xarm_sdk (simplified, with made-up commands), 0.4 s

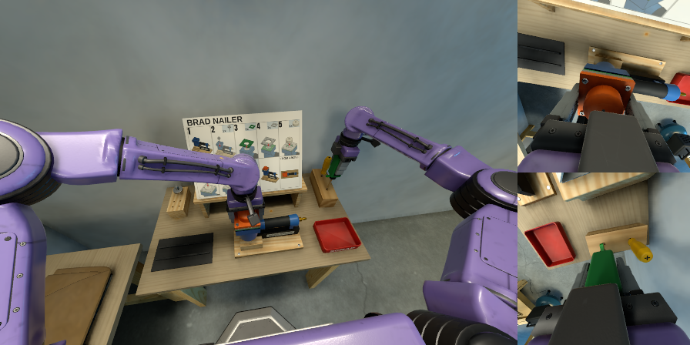R 582 -392 979, 0 0 -100, 100 -8 0, 46. L 418 -11 965, 0 0 -100, 0 -100 0, 80. Base. Camera 130 -11 1469, 68 -9 -72, -14 -99 0
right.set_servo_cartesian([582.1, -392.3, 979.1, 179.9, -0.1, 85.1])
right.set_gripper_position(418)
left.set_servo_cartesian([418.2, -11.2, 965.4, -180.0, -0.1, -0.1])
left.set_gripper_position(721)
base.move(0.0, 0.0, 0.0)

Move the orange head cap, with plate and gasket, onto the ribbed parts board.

right.set_servo_cartesian([581.5, -391.5, 972.7, 179.8, -0.2, 85.1])
right.set_gripper_position(329)
left.set_servo_cartesian([418.2, -10.6, 977.7, -180.1, -0.2, 0.0])
left.set_gripper_position(630)
